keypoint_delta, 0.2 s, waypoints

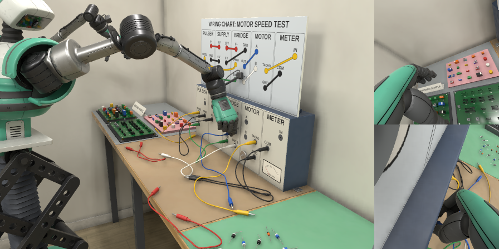R 153 389 1106, 8 92 39, 34 34 -87, 0, tips 13 38 124, 16 58 126, 7 45 63, -10 43 56, -22 42 51. L -322 156 1489, 1 100 0, -70 0 -71, 96, tips 15 12 123, 21 -106 124, 4 -106 125, -13 -107 122, -28 -104 102. Base. Camera 510, 0 31 95, 100 1 0

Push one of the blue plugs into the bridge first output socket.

R504502502500499501501499501t509536480i508463478m500500500r500500500l500500500 L501501501 B500500500
